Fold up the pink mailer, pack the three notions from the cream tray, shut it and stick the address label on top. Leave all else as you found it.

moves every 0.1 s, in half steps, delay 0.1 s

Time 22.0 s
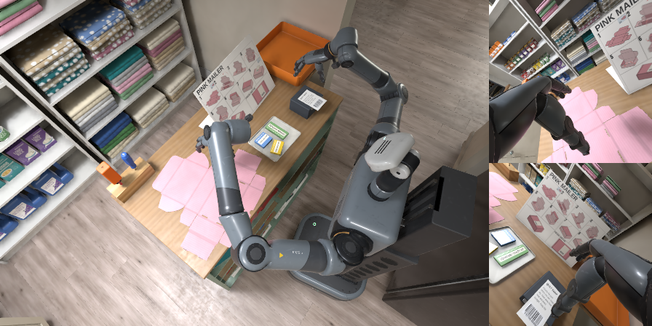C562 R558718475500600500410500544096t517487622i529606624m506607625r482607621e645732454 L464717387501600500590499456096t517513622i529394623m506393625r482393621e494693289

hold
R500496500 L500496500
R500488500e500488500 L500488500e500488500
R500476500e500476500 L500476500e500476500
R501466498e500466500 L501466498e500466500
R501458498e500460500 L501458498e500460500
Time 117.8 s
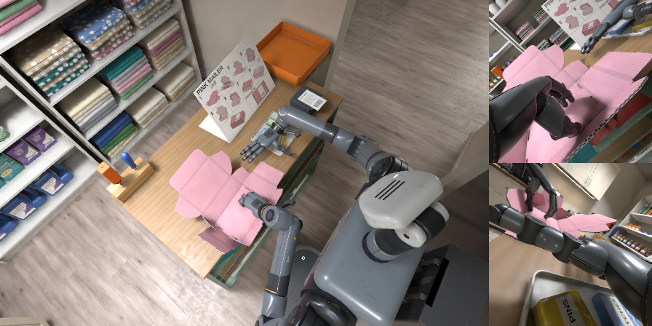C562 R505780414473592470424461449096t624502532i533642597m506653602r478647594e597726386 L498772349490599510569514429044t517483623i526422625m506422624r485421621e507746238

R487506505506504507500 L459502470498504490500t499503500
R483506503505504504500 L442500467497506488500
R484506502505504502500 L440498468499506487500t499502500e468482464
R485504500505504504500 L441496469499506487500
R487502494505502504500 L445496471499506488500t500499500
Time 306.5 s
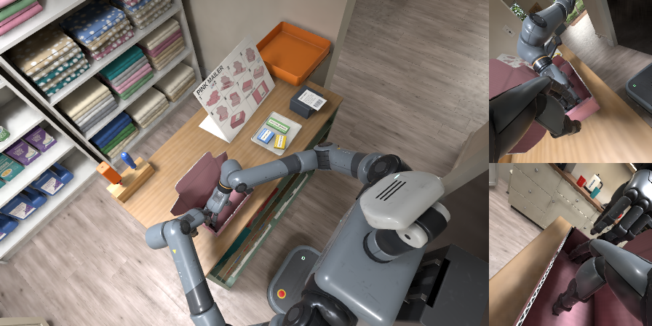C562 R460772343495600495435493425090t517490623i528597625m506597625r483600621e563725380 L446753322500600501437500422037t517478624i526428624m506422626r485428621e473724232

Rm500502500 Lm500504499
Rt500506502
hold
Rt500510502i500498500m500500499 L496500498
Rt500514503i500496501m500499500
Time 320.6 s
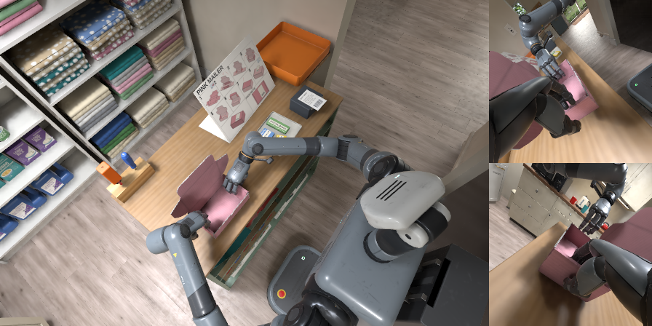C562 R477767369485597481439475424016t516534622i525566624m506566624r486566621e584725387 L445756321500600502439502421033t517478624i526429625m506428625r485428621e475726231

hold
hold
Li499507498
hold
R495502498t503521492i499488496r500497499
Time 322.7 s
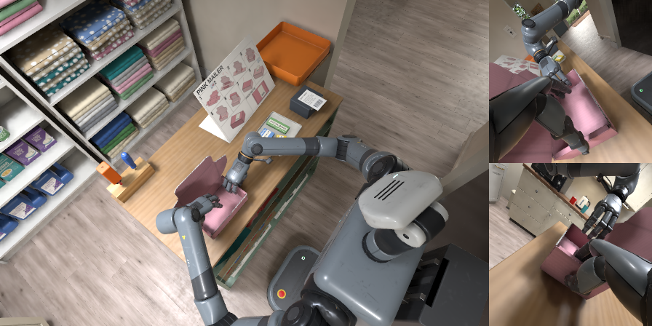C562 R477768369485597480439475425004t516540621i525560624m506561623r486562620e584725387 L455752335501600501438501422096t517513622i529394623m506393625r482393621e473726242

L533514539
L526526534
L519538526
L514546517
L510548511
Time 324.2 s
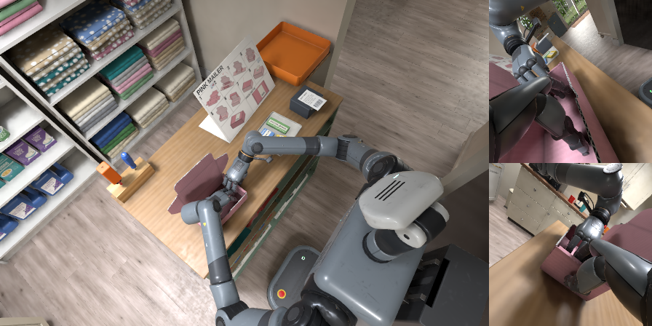C562 R477767370484597480438475426004t517539622i525559624m506559623r486560620e584725387 L465774348501600504437504423096t516513622i529394623m506393625r482393621e480732248

hold
Lt501499500
hold
R500502489t501510497i500493498m500496498r500499500
R502502490t500501500i500501500m500501500r500501500
R503502493t500499500
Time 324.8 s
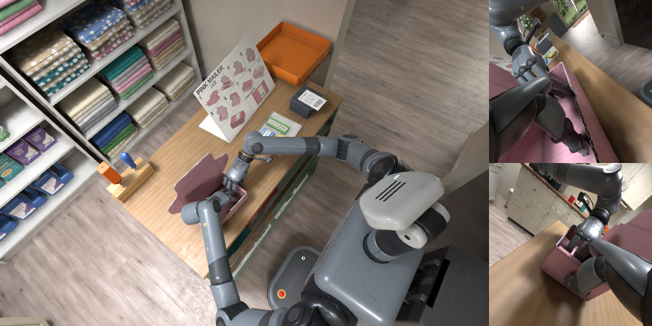C562 R477767370484597480438475426005t516538622i525559624m506559624r486560620e584725387 L465774348501600504437504423096t516514621i529394623m506393624r482393621e480732248

R505502494t500499500i500502500m500502500r500502500
R507500494t500498500i500502500m500503500r500502500 Lt502498501
R507496494t500497500i500503500m500504500r500503500 L499512506
R504492495t500488501i501511500m500510500r499509501
R504490495t500487501i501515500m500515500r499510501 Lm500497499
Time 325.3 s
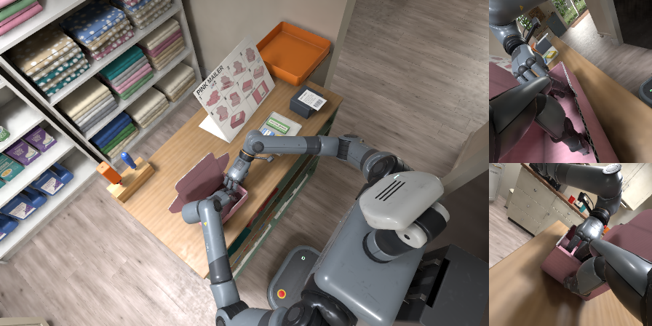C562 R478767371484597480438475426010t516535622i525562624m506561624r486563620e585724388 L466774348500600504436503423096t517513622i529394623m506391624r482393621e480732248

R502474490503498499500i501516500m500514500r499507501 Lm500498499
R500456485510500493500t500494500i501515500m500514500 Lt501499500
R496442479513502491500t500497500i501513500m500513501
R497444483515504487500m500512502 Lm500498500
R502452496518504484500i500504501m500508502 Lt501497500m500499500
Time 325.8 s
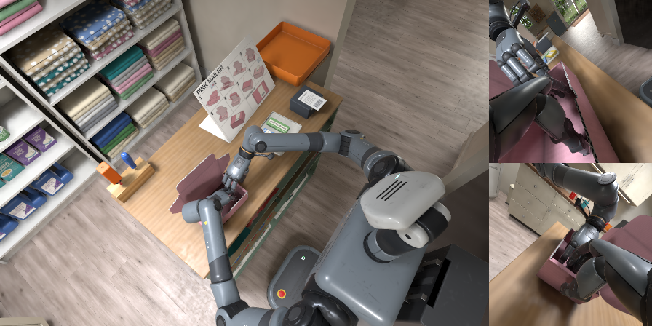C562 R479757370489599487435483426039t516522623i527579624m506576623r485572621e585721390 L466774349500600503437503423096t517513621i529394623m506391623r482393621e479732249

R515468516522504481500i499494501m500499501 Lm500500501
R519484517517502486500i499491501m500493501 Lt501496501m500501501
R510494511508500493500m500492500 Lt501494501m500502501
Rm500494500 Lt501494502m500503501
Ri500498500 Lm500503502
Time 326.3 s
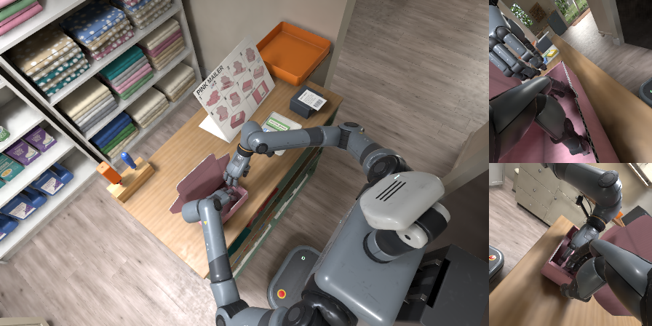C562 R482751372500600500433500426035t516522623i526573625m506573625r485572621e583715395 L465774349501600502437502422096t517513621i529394623m506390623r482393621e479732249

R497502501500500500500 Lm500504502
Lm500504502
Lm500505501
Lm500505501
Lt501495501
R501500503 Lm500506502
hold
Lm500507502
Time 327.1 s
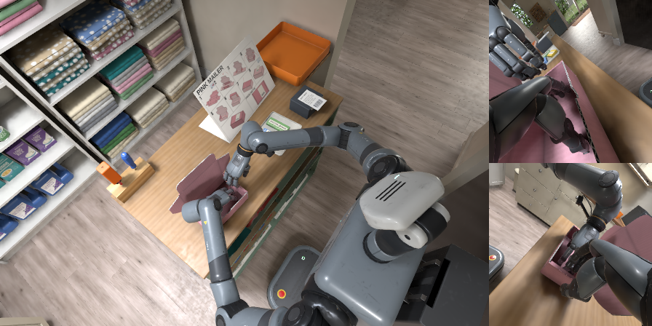C562 R482751372500600500433500426034t516522623i526572625m506572625r485572621e584715395 L465774349501600503437502422096t518511622i529394623m506391624r482393621e479732249

Lt500497500
hold
Lm500507501
Lm500508502
hold
hold
Lt500497501
Lm500508501
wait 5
Lt499496501
hold
hold
hold
Lm500508502
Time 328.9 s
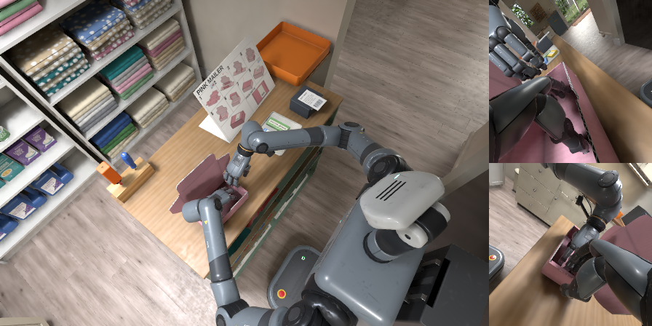C562 R482751372500600500433500426034t516522623i526572625m506572625r485572621e584715395 L466774349501600503438503422096t517511622i529394623m506393625r482393621e479732249

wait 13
Lt500497500
Lt500498501i500499500m500499500r500496498
Lt500500501i501489495m500487496r499487495
Li501490496r499487495
Lt500500499i501494497m500487496r499487494
Lt500500499i501495497m500491497r499491495
Li501493496m500495499
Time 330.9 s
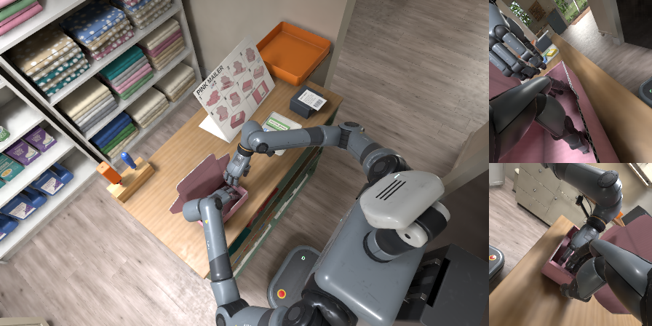C562 R482751372500600500433500426034t516522623i526572625m506572625r485572621e584715395 L466774349500600501438501422096t517512622i530385620m506379621r481378615e479732250

Li501490494m500496499
Lm500497500
hold
hold
R500508500
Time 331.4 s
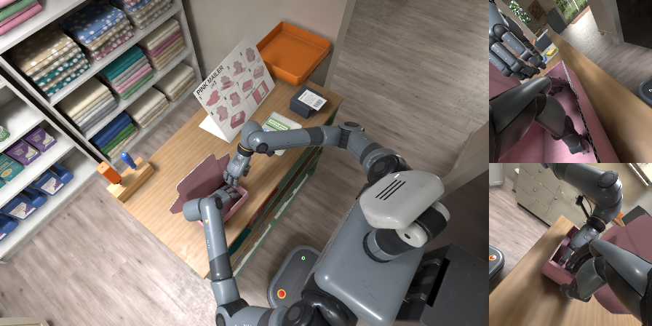C562 R482751372500600500433500426034t516522623i526572625m506572625r485572621e584715395 L466774349500600501438500422096t517512621i531375614m506373619r480374613e479732250

R501514503
R501516503
R499514502
R500516500
R498516499
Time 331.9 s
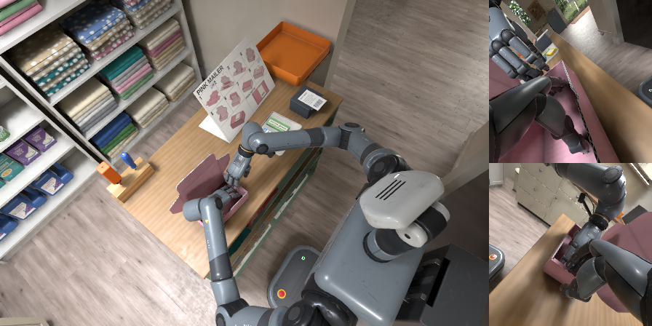C562 R483754373500600500433500426034t516522623i526572625m506572625r485572621e584716394 L466774349500600501438500422096t517512621i531375613m506373620r480374613e479732250

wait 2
Ri500501500m500502501
hold
R499512502
R499516502 L496510498
R499522502m500503502 L498510499
R501526503i500502500 L499510502
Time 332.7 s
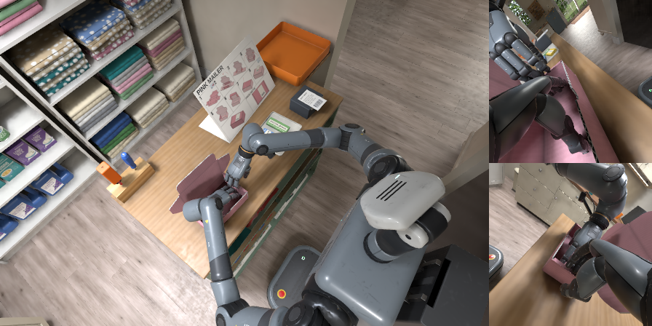C562 R483755372499600500433499426033t516522623i526571624m506570623r485572621e585717394 L466774349500600501438501422096t517512621i531375613m506373620r480374613e479732250

R501530503m500504503 L499510502
R503536503m500505503
R502538505i500503501 Lt501498501
R504536506i500502501m500507505 L497508501
hold
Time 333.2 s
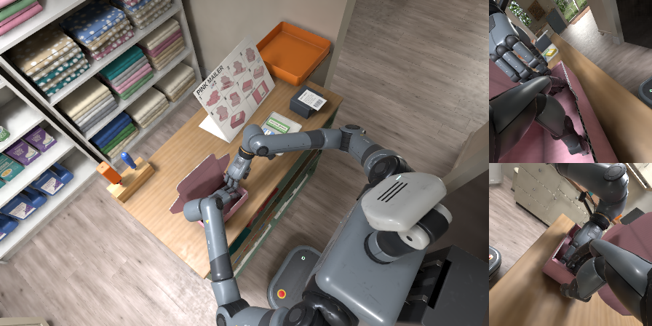C562 R482756372497600499433498426032t516522623i526573624m506568621r485572621e585717393 L466774349500600501438501422096t516513621i531375613m506373620r480374613e479732250

R505522509i500499500
R505512509m500509507
R504512506m500510507
R501514503m500510506
R501516503i500499500m500510505
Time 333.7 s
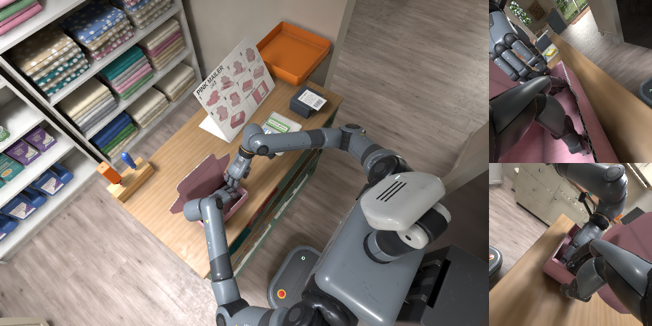C562 R482755372498600499433498426033t516522623i526573625m506570624r485572621e585717394 L466774349500600501438501422096t516513621i531375614m506373620r480374613e479732250

Rm500510504
Lt500490503i497525511m500523505r502522508
Rm500510504 L494496495t500484503i497532511m500528505r503527508
L491480491t500481503i497532509m500528504r503527506
Rm500511503 L489458491i498519502m500516501r501516502
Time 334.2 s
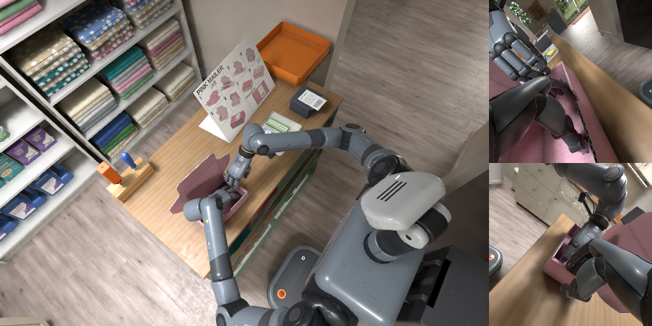C562 R483755372498600500433498426033t516522623i526572625m506571625r485572621e585717394 L466773349500600501438501422089t516504623i528401624m506395625r482396620e479731249

L490438493t500491500i499513500m500511500r501513501
L490430493t500494500i499512500m500511500r501513500e487488499
L487432490t500495500i499512500m500512500r501512500e487488501
L474436480501502498500t500495500i499511500m500512500r501511500
Rm500510503 L458444466502504496500t500493500i500505500m500512500r501512500
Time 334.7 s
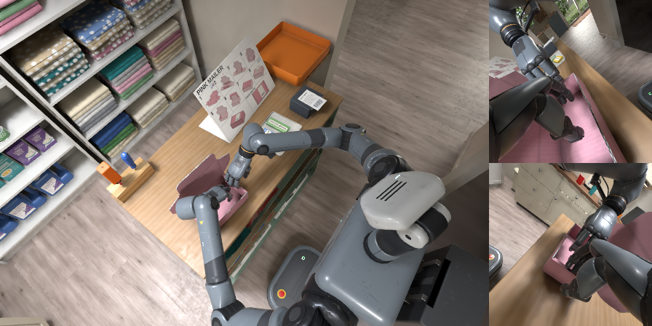C562 R483755372498600500433498426034t516522623i526572625m506572625r485572621e585717394 L464758346500600502438502422057t517490624i526421625m506413625r484415621e476729248

L443462452502504496500t500492500i500504500m500511500r501506500
L431478443502504496500t500491500m500506500r500505500
Rm500510503 L427486439504504495500t500497500m500504500r500503500
L429488439504506495500t500496500
L430490436504504495500t501491498i500505499m500504499
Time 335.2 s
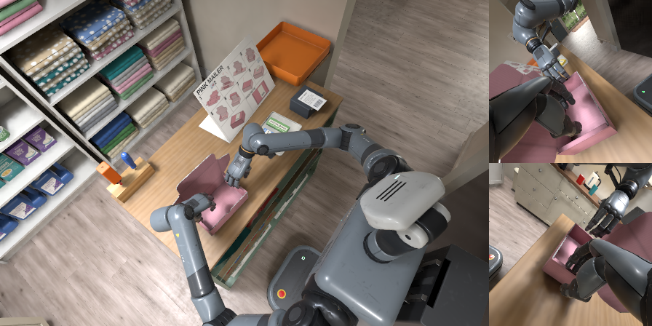C562 R483755372498600500433498426034t516522623i526572625m506572625r485572621e585717394 L447748332504600506435507425037t517481624i526428625m506427625r485427621e470723240

Rm500511503 L432492436504502495500t500498500i500501500m500501500
L434498433502502495500i500499500
L432498432502502495500m500499500
L435500431504500495500
L436500432504500495500
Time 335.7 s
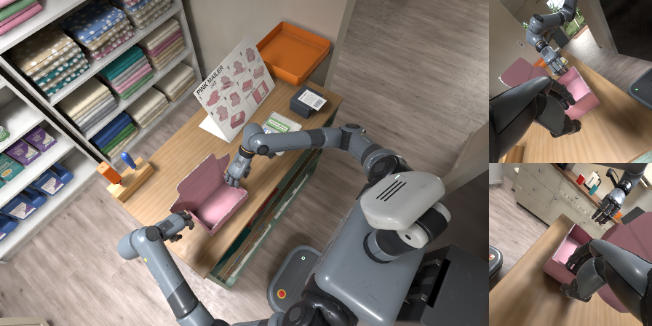C562 R483755372498600500433499426034t516522623i526572625m506572624r485572621e585717394 L430745314509599510433513427033t517478624i526428625m506428625r485428621e467718234

L444502440503500497500
L453500453503500497500
L472502474
L488502492
Rm500511503
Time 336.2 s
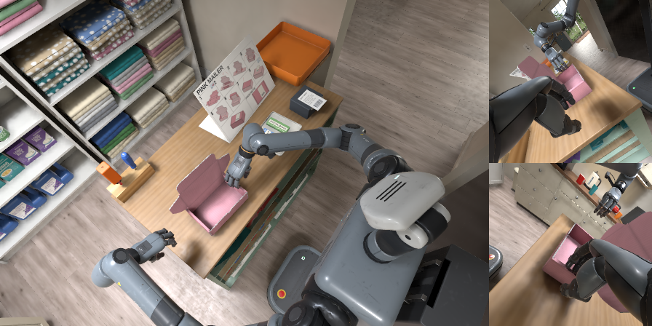C562 R483755372498600500433499426034t516522623i526572625m506572624r485572621e585717394 L419745302511598514434518427034t517478624i526428625m506428624r485428621e466715232

hold
hold
hold
L497504503
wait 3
R504484506t501494501i501506500m500517503r499506500 L517506521495500502500
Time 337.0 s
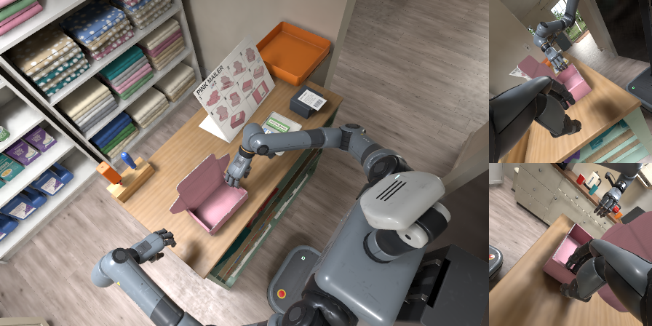C562 R483755372498600500433499426034t516522623i526572625m506572624r485572621e585717394 L419745302511598513434517427034t517478624i526428625m506428624r485428621e465715232

R511454514t501490501i501510500m500523502r499511500 L538510541490500507500
R533446539m500510499 L549510551490500508500
R559460564t500494500m500497498 L556508551491500509500
R568476579m500491499 L558508550491500509500
R563486585501498498500m500493499 L555510549491500509500
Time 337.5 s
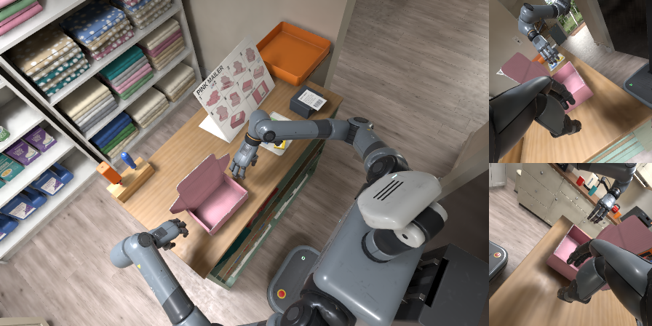C562 R492745382500600500433500426056t517512624i527581625m506588625r484582621e591712397 L429748312505600505433507426034t517478624i526428625m506428624r485428621e468718233

R554496590499496497500 L544514544492500507500
R548502594 L536518538
R545504595500496500500m500499500 L529520533497500501500
R545504595500496500500 L525520527
R542504596501496498500 L515510516
